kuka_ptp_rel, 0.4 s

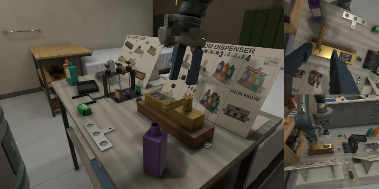R joints 13 50 80 1 64 -8, 609 -128 191, -23 7 -97, 11 99 5, 55. Torso joints 262. Camera 195 -447 357, 60 69 -40, 75 -66 -2

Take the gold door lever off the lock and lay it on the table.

PTP_REL {A1 1.96, A2 3.26, A3 -5.21, A4 -0.12, A5 3.86, A6 -0.81}
GRIP(51.6)
